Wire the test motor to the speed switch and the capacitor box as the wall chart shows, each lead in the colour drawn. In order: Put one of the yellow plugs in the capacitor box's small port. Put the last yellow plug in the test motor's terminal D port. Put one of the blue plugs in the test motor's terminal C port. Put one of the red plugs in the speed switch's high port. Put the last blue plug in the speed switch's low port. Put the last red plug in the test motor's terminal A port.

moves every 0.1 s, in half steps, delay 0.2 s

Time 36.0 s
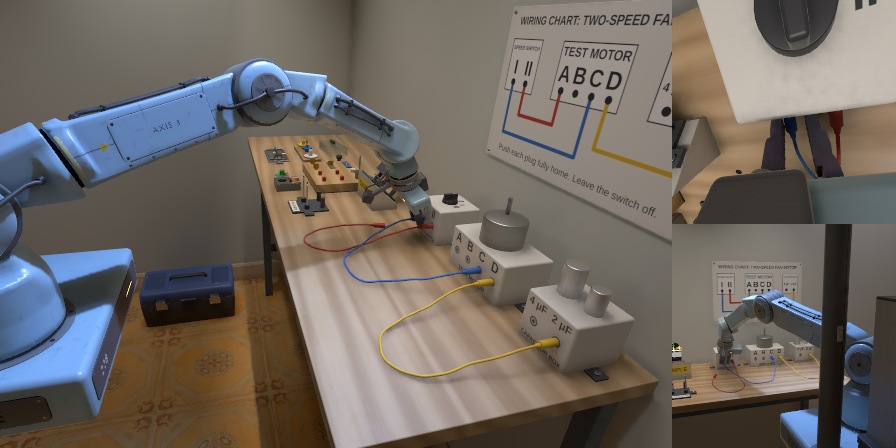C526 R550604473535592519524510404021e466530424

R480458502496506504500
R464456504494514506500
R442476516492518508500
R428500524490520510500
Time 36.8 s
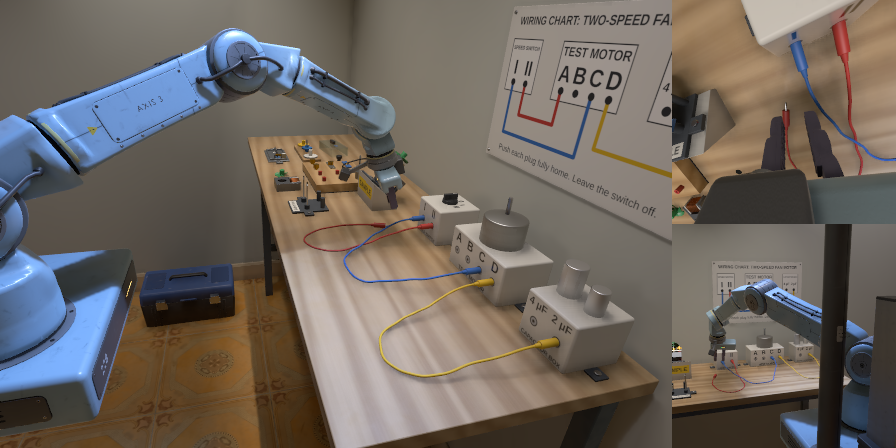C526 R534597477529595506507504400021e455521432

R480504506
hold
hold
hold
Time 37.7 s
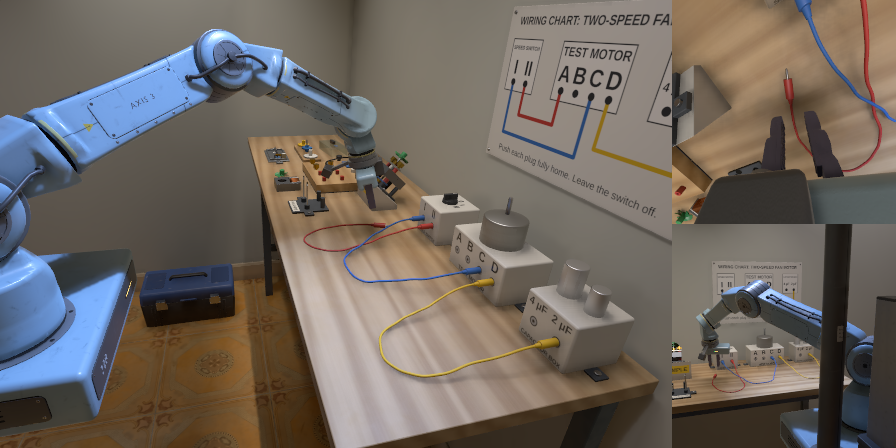C526 R526601481526597499496500400021e450525438

R514548500
R510536500500502500500
R504520500
R502512500
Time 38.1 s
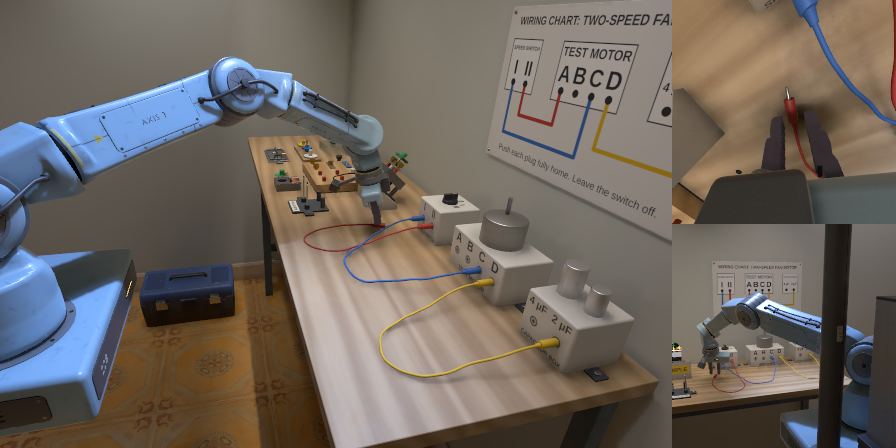C526 R530611481525597498491500400021e454535438

hold
R500502500
R500500500500500500479
hold
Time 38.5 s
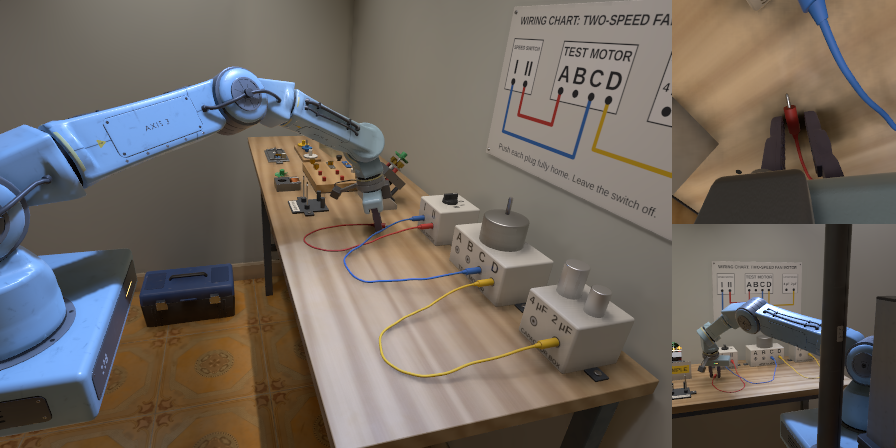C526 R530613481525597498491500400021e454536438

hold
hold
hold
hold
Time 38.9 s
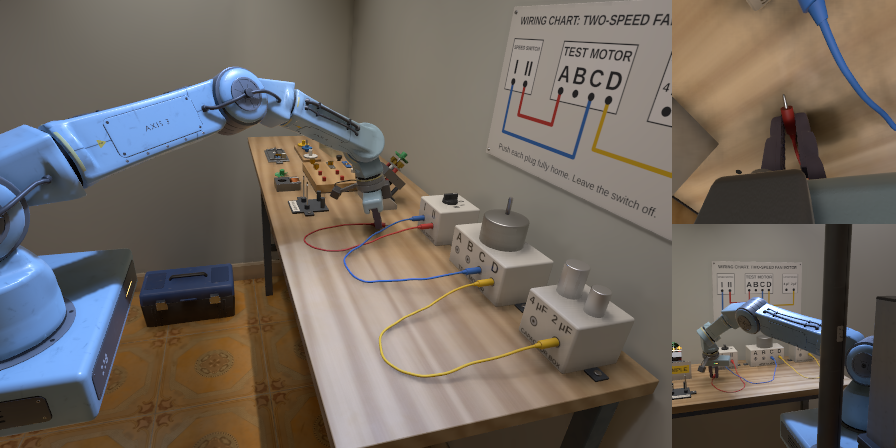C526 R530613481525597498491500400011e454536438

hold
hold
R502484496
R506466490
R510444480500494500500
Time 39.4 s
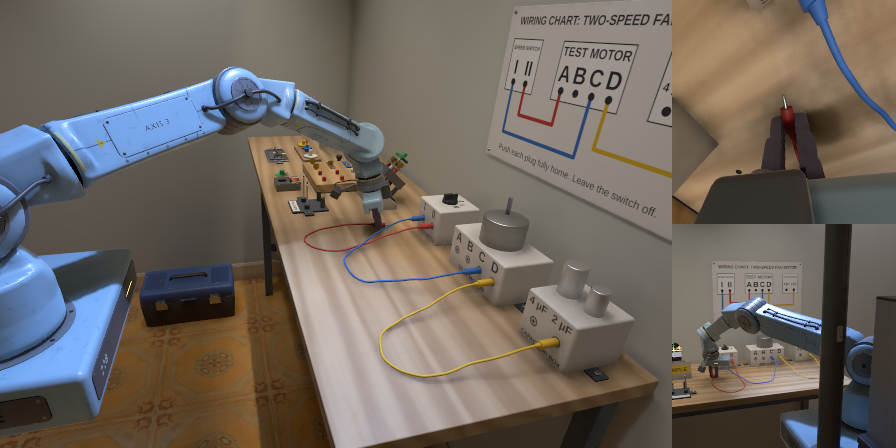C526 R530613480525597498491500400011e454535438

R514436470500488500500
R524444450500486500500
R534468430500486500500
R540486418500484500500
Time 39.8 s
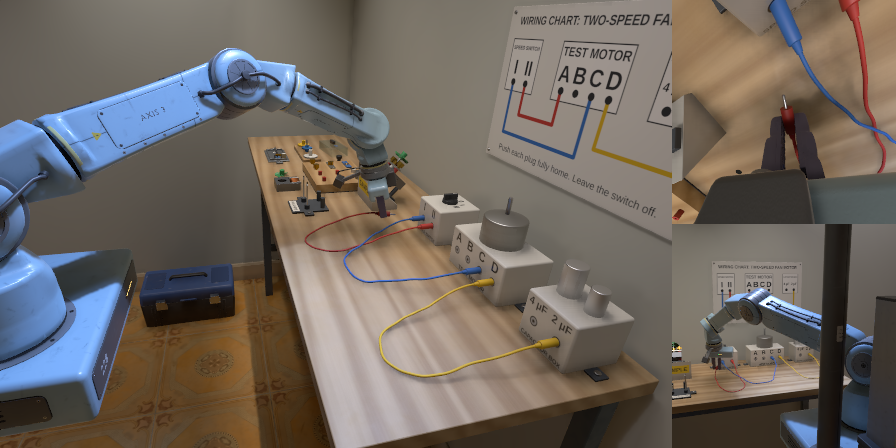C526 R533601475526597500497501400011e455524433

R538496416500484500500
R538500416500484500500
R540500414500484500500
R540500414500484500500
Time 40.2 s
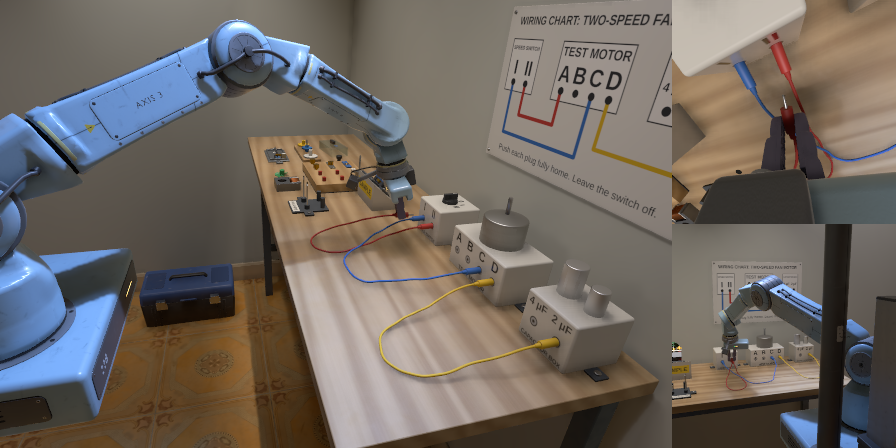C526 R541598457525597503509500400011e462516422

R540502418500486500500
R536514430500486500500
R534526446498488500500
R524530468
